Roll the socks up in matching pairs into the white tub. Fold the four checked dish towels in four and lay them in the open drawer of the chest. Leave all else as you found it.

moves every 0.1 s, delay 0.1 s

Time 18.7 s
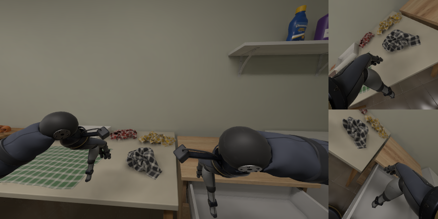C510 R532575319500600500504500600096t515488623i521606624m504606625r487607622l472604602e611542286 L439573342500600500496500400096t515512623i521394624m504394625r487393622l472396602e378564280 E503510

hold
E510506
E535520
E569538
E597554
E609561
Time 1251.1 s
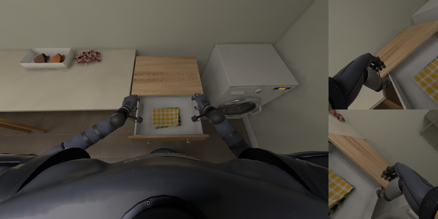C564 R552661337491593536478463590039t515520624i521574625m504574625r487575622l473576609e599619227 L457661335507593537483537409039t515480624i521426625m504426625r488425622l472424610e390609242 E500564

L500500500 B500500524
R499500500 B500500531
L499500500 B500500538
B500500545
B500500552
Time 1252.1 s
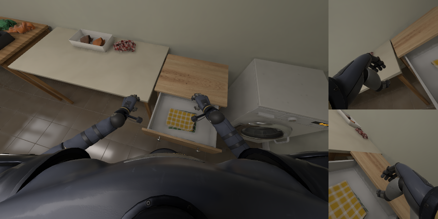C564 R552661337491593536478463590039t515520624i521574625m504574625r487575622l473576609e598619227 L456661335507593537483537409039t515480624i521426625m504426625r488425622l472424610e390609241 E500564

B500500579
B500500582
B500500583
B500500584
B500500584
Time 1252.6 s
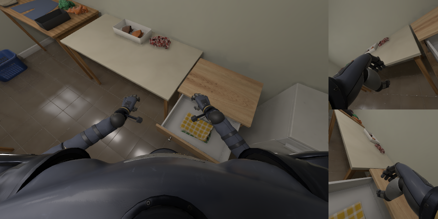C564 R552661337491593536478463590039t515520624i521574625m504574625r487575622l473576609e598619230 L456661335507593537483537409039t515480624i521426625m504426625r488425622l472424610e389609238 E500564

B500500583
R500500500 B500500582
B500500580
B500500577
B500500573
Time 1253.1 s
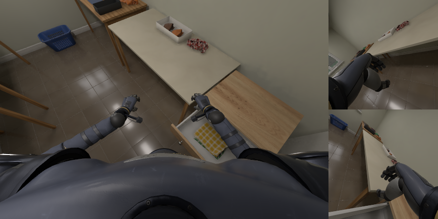C564 R552661337491593536478463590039t515520624i521574625m504574625r487575622l473576609e598619227 L456661335507593537483537409039t515480624i521426625m504426625r488425622l472424610e390609241 E500564

B500500569
B500500564
B500500558
B500500552
B500500546
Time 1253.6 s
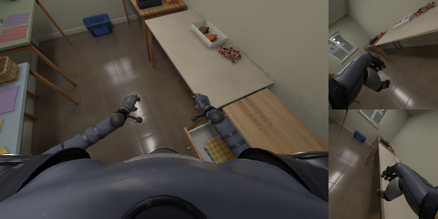C564 R552661337491593536478463590039t515520624i521574625m504574625r487575622l473576609e598619227 L456661335507593537483537409039t515480624i521426625m504426625r488425622l472424610e390609241 E500564

R501499500 B500500539
B500500532
R501500500 L501500500 B500500524
B500500517
R501500499 L501500501 B500500509
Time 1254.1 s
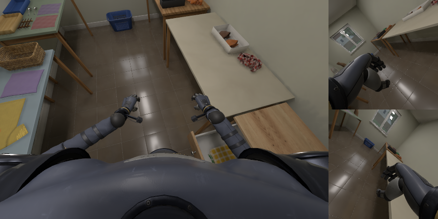C564 R552661337491593536478463590039t515520624i521574625m504574625r487575622l473576609e599619227 L457661335507593537483537409039t515480624i521426625m504426625r488425622l472424610e390609241 E500564

R501500499 B501500502
B505500499
B511500499
B518500500
L500501502 B524500500
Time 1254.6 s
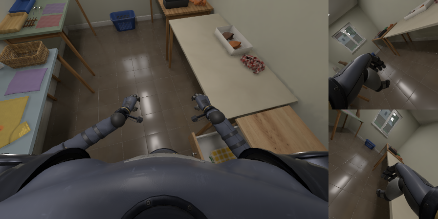C564 R552660338491593537478462590039t515520624i521574625m504574625r487575622l473576609e599619228 L457660336507593537483538409039t515480624i521426625m504426625r488425622l472424610e390609243 E500564

B530500499
B535500499
B540500499
B545500500
B550500500
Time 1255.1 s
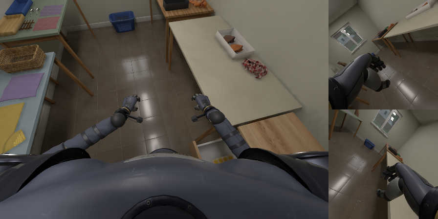C564 R552660337491593536478463590039t515520624i521574625m504574625r487575622l473576609e599619227 L457660335507593537483538409039t515480624i521426625m504426625r488425622l472424610e390609242 E500564

B555500500
B559500499
B562500499
B565500499
B568500499
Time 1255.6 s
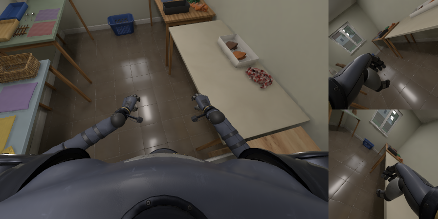C564 R552661337491593536478463590039t515520624i521574625m504574625r487575622l473576609e599619231 L457661335507593537483537409039t515480624i521426625m504426625r488425622l472424610e390609245 E500564

B570500499
B572500500
L500500501 B573500500
B574500499
B574500499
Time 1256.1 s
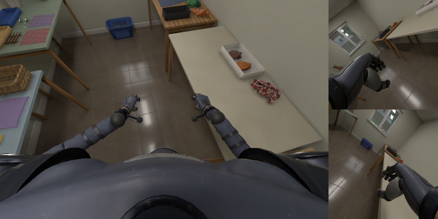C564 R552661337491593536478463590039t515520624i521574625m504574625r487575622l473576609e599619231 L457661335507593537483537409039t515480624i521426625m504426625r488425622l472424610e390609246 E500564

B573500499
B573500500
B572500500
B570500499
B567500499
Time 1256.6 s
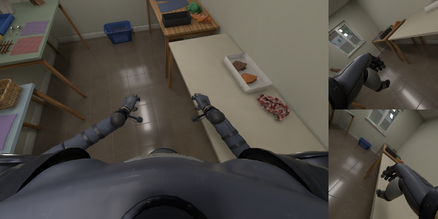C564 R552661337491593536478463590039t515520624i521574625m504574625r487575622l473576609e599619227 L457660335507593537483537409039t515480624i521426625m504426625r488425622l472424610e390609242 E500564

B564500499
B561500500
B558500500
B554500500
B549500499
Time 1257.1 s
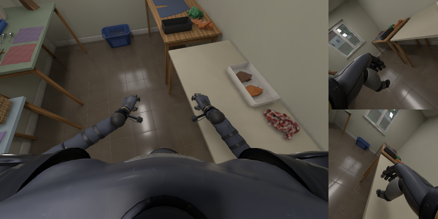C564 R552661337491593536478463590039t515520624i521574625m504574625r487575622l473576609e599619227 L457661335507593537483537409039t515480624i521426625m504426625r488425622l472424610e390609241 E500564

B544500499
B539500499
B534500500
B529500500
B523500500
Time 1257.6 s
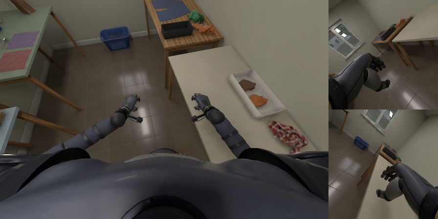C564 R552661337491593536478463590039t515520624i521574625m504574625r487575622l473576609e599619226 L457661335507593537483537409039t515480624i521426625m504426625r488425622l472424610e390609241 E500564

B516500500
B510500500
hold
B502500496
B504500488
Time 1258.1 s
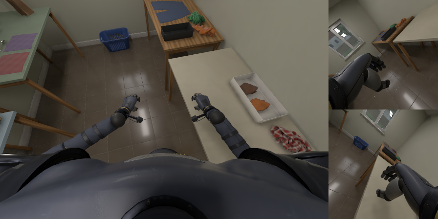C564 R552661337491593536478463590039t515520624i521574625m504574625r487575622l473576609e599619226 L457661335507593537483537409039t515480624i521426625m504426625r488425622l472424610e390609242 E500564

B507500477
R501501502 L501501502 B509500467
B512499458
R502500500 L501500501 B515499449
B517499442
